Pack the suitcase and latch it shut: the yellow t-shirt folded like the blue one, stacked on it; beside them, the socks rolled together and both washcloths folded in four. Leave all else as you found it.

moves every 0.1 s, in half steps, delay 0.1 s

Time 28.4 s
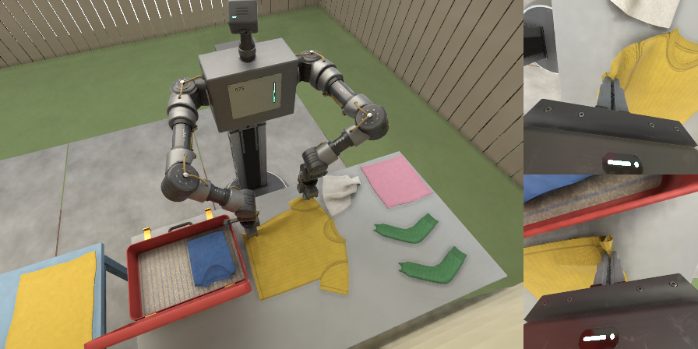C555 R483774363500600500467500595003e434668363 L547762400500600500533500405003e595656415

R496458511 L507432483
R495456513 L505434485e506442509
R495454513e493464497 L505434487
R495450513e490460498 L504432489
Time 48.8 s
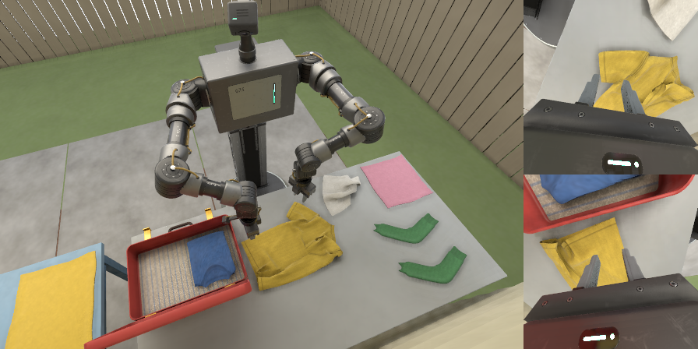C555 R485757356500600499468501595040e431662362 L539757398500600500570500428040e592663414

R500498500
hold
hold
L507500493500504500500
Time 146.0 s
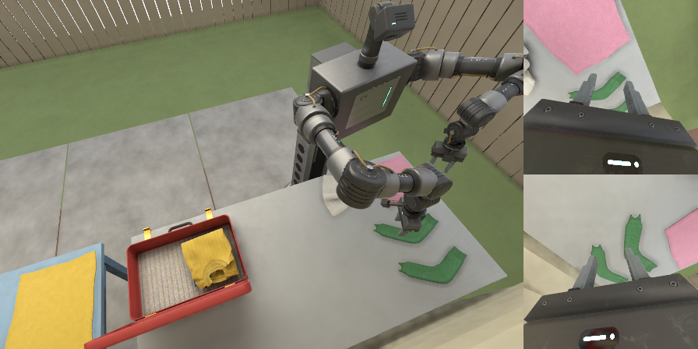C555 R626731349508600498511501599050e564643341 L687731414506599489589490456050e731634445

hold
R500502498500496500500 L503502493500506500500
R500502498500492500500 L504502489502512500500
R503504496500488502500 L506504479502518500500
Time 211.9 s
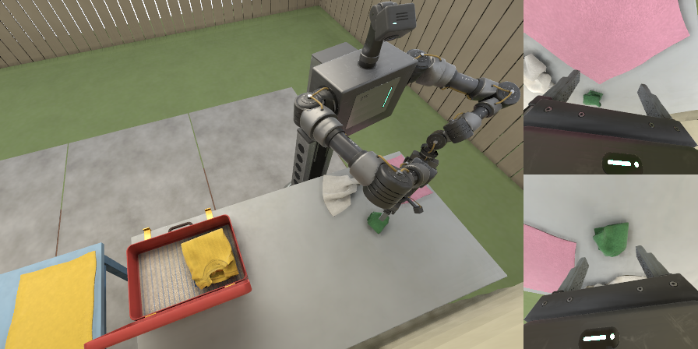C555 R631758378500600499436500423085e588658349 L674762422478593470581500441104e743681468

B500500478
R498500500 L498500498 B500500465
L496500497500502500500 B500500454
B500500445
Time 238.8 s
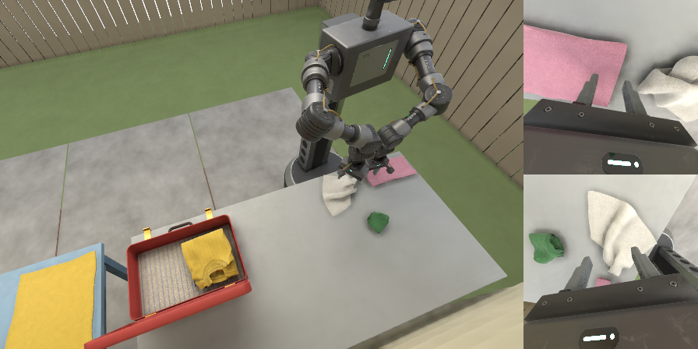C555 R595752413500600500425500566070e543650407 L636782442504600501403504475044e679682467

L498524502
L498518500
L498510500
L500506500
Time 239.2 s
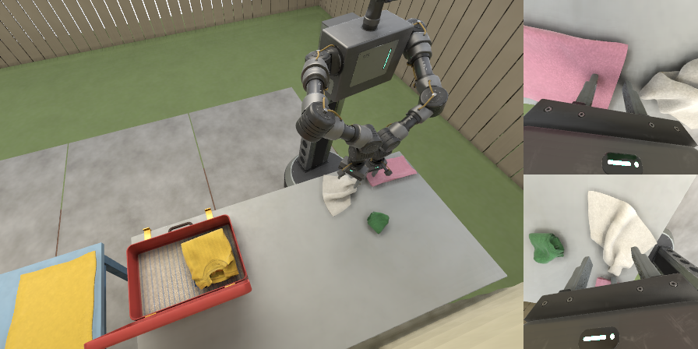C555 R595752413500600500425500566070e543650407 L635785442505600501403505475044e677685467

L500506500
hold
hold
hold
hold
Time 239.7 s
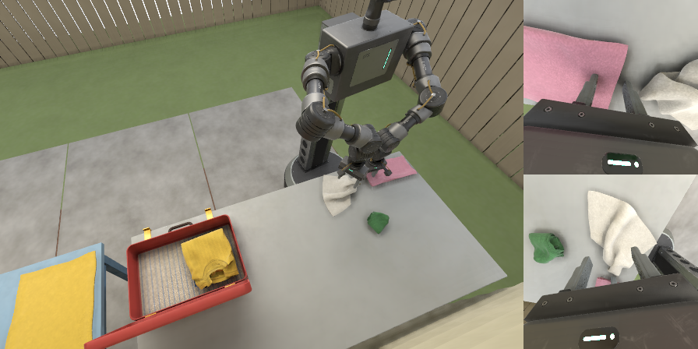C555 R595752413500600500425500566070e543650407 L636786442505600501403505475044e677685467

L502504500502500500494
L504504501
L506504501500500502489
L507504503
L506504503500500502494
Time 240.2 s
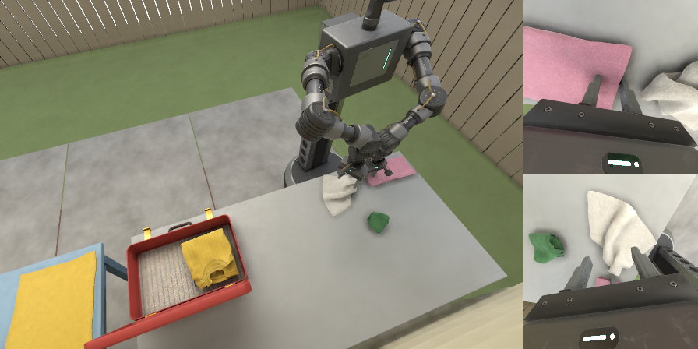C555 R595752413500600500425500566070e543650407 L636786442505600501403505475033e678685467

L506504503
L506504501500500500494
L506504501
L506506501500498500495
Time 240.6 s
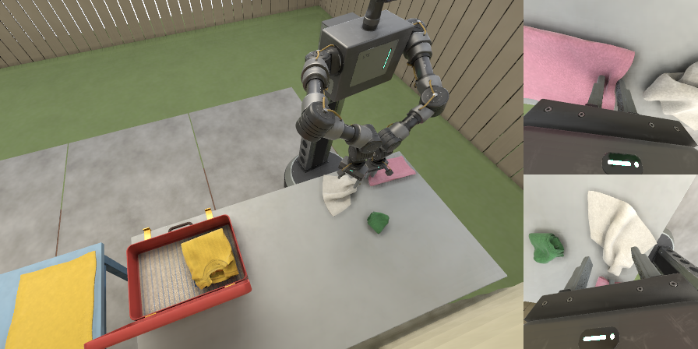C555 R595752413500600500425500566070e543650407 L637786443505600502403506475022e678685467

L508506501
L507504503500500502494
L507504503
L507506503500500500495
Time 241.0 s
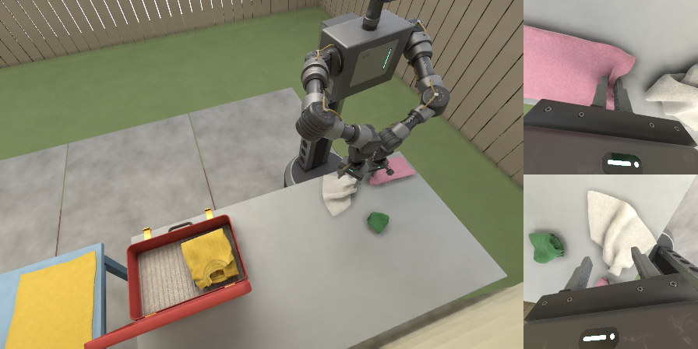C555 R595752413500600500425500566070e543650407 L638785443505600501403505475012e680685468

L508506501
L508504501502500500495
L510504502502500500495
L507506503500500500495
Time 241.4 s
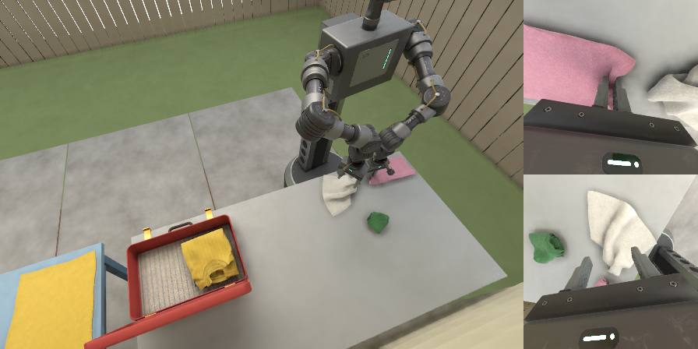C555 R595752413500600500425500566070e543650407 L639785443505600502403505475009e680685468

L506504503500500500495
hold
hold
L502506500
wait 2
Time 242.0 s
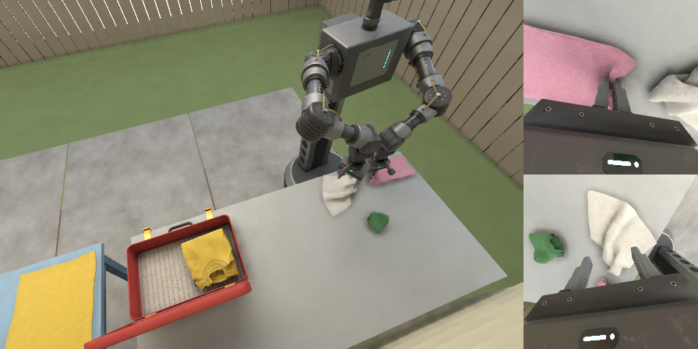C555 R595752413500600500425500566070e543650407 L640785443505600502403505475009e681685468

L502504500
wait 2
L504500501499498504500
L506492501497498506500
L507484503497498507500
L509476504496498509500
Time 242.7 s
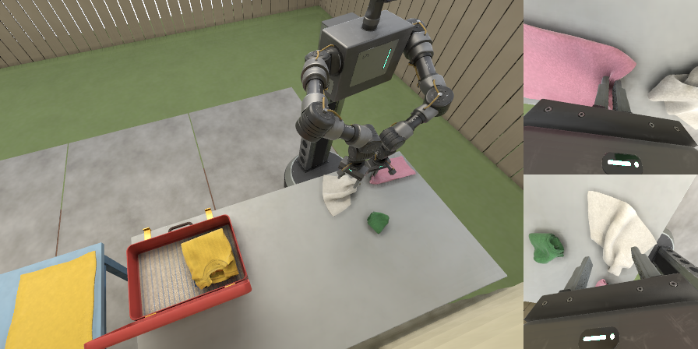C555 R595752413500600500425500566070e543650407 L640785443503600501404503474008e684684468

L511468504498498510500
L515464505498498510500
L517464505498500510500
L519466506498500510500
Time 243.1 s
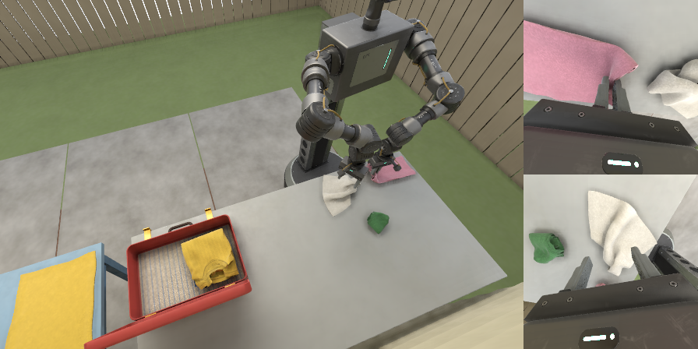C555 R595752413500600500425500566070e543650407 L643778444496600499404496472008e695680469

L521468508498500510500
R500500500 L525470509498500510500
L529472509498500510500
L531476510498500510500
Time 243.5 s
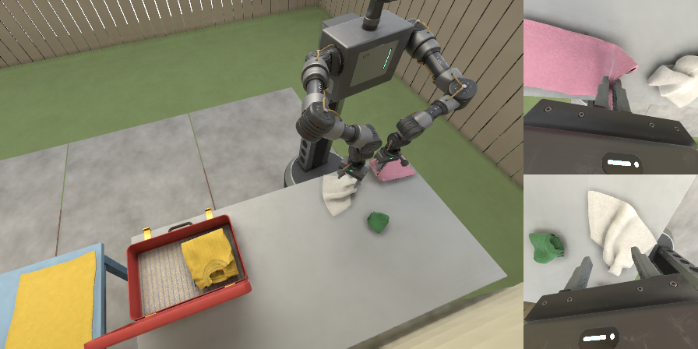C555 R595752413500600500425500566070e543650407 L646772446491600497404490473008e703677470

L531478510496500509500
L533482508496500509500
L535486511498500510500
L535490511498500512500
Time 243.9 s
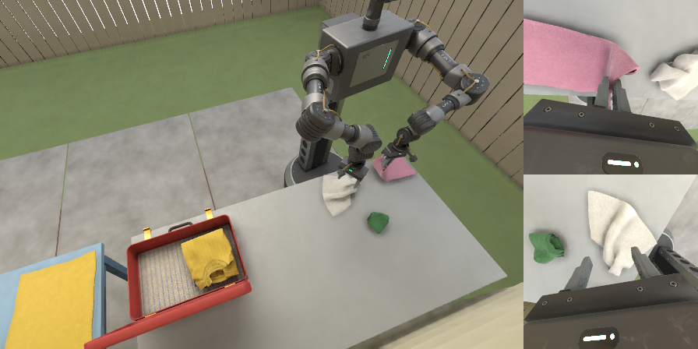C555 R595752413500600500425500566070e543650407 L654767448483598495405483473008e717675476

L535492511498500512500
L536494513498500512500
L536494513498500512500
L536496513496500511500
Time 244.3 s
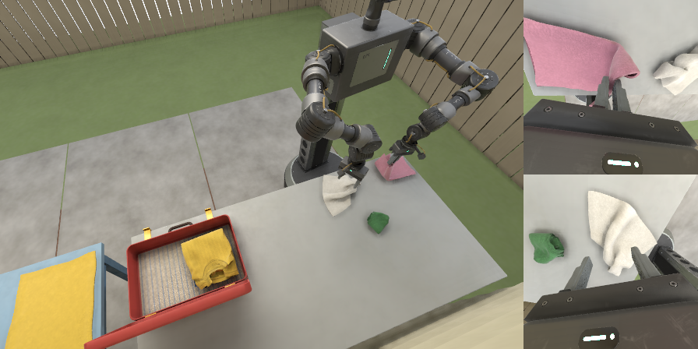C555 R595752413500600500425500566070e543650407 L660766450477597493407476473008e726675481

L537498511496500511500
L537502511496502511500e549502542
L539506511498502512500
L536508513498500512500
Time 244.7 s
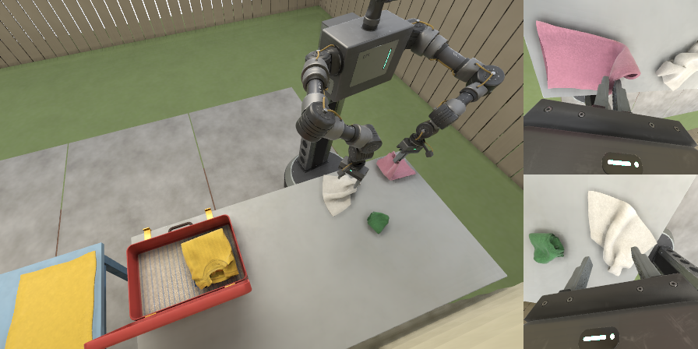C555 R595752413500600500425500566070e543650407 L667765452469595491409468474008e736676489

L535510511498500512500
L535512511496500511500
L535514511496500511500
L532516512496500511500
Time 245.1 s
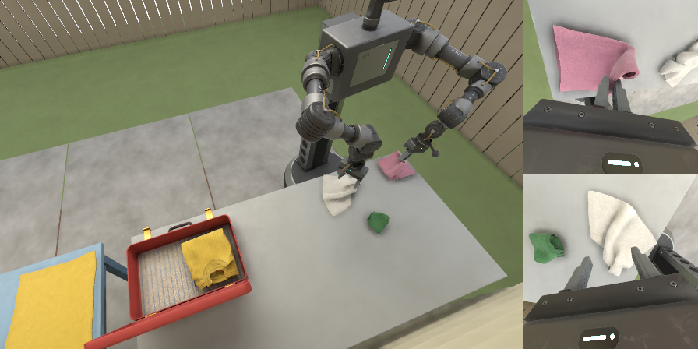C555 R595752413500600500425500566070e543650407 L676768454461591489412459475008e746679500

L531518510498500512500
L529520507498500512500
L529524509496500511500
L527528509496500509500
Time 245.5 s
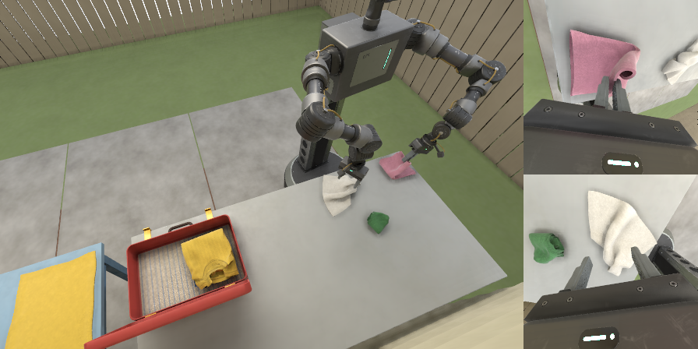C555 R595752413500600500425500566070e543650407 L681771456454588487415453476009e750682506

L525528509496500509500
L523528506498498510500
L519528508498500510500
L517526505497500507500
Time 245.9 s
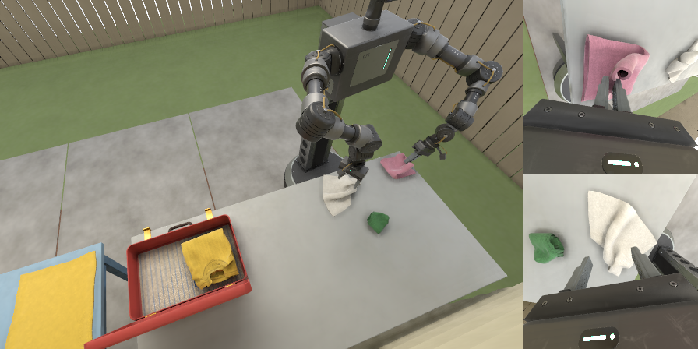C555 R595752413500600500425500566070e543650407 L687778458448584485419446477009e753687513

L511520504
L508512501499500504500
L504506501500500502500
hold
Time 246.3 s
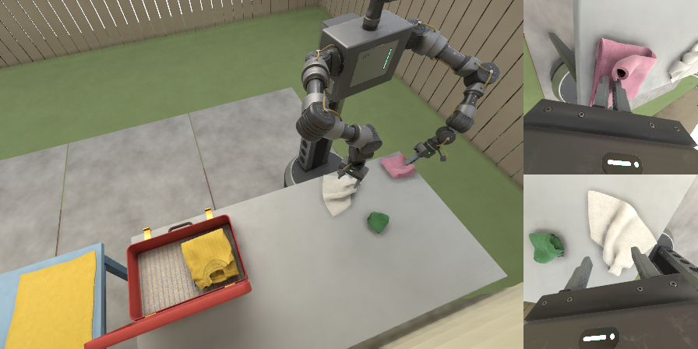C555 R595752413500600500425500566070e543650407 L689781459445582484421443478009e753689515

hold
hold
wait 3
L500500500500500500508
L500500500500500498512
